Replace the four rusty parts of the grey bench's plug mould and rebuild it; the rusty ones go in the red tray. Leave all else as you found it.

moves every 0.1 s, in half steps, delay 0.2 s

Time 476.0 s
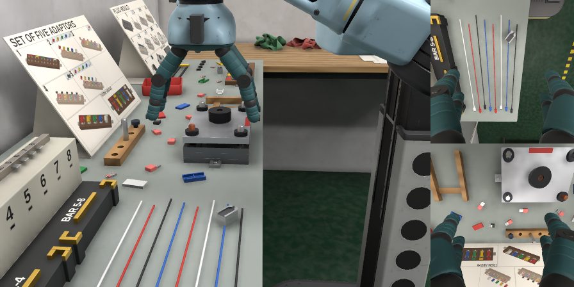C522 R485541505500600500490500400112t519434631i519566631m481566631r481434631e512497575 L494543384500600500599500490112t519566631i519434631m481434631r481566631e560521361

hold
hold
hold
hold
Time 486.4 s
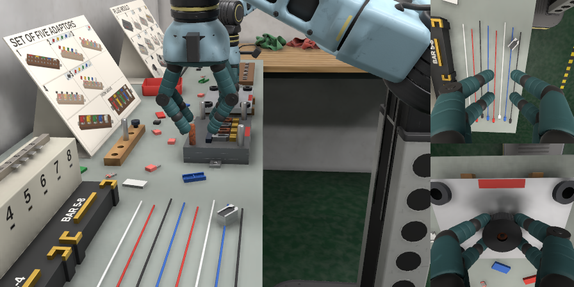C522 R507583550500600500490500401030t519477629i519523630m481524631r481476631e552510609 L492549389501600509600499497022t519519631i519481631m481481631r481519631e558526363

L466538630534490493500e440560539
L465528654534494493500e426558547
L467516675531498492500e412550555
L474502692529504493500e402540561
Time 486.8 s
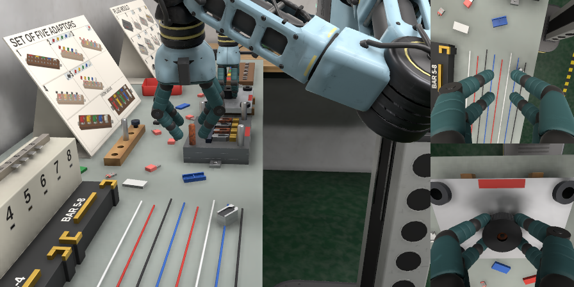C522 R507583550500600500490500401030t519477629i519523630m481524631r481476631e552510609 L487556408503596527600496504022t519519631i519481631m481481631r481519631e549535369

L486490700524508490500e391524567
L500480703517512493500e385506574
L515474699507516495500e382486577
L532472686497518497500e383468579
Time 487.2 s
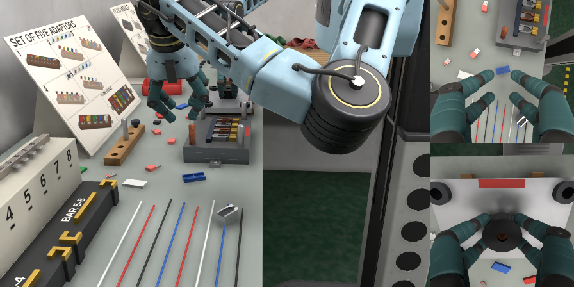C522 R507583550500600500490500401030t519477629i519523630m481524631r481476631e552510609 L483557440509591540599490501022t519519631i519481631m481481631r481519631e531540380

L543476666489518500500e389450577
L552486641482516503500e400434573
L554496614475514508500e412424570
L550508586472510511500e427418564
